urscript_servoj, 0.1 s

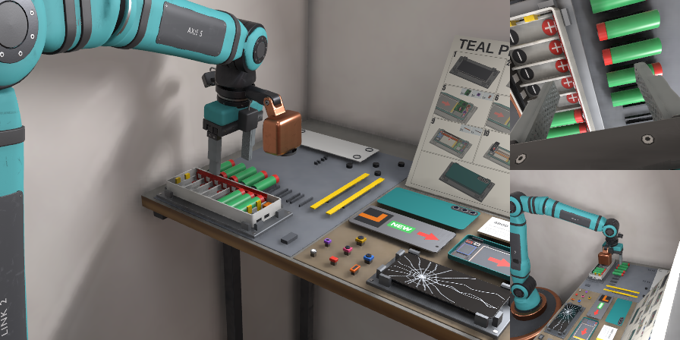R joints 21 5 104 7 69 102, 668 -209 864, 6 10 -99, 81 -58 0, 77. Camera -405 -367 1337, 90 10 -41, 10 -100 -2
servoj([0.3710, 0.0940, 1.8149, 0.1208, 1.2058, 1.7788])
rq_move(77)

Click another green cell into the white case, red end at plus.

servoj([0.3628, 0.1631, 1.7434, 0.2044, 1.1878, 1.7650])
rq_move(78)
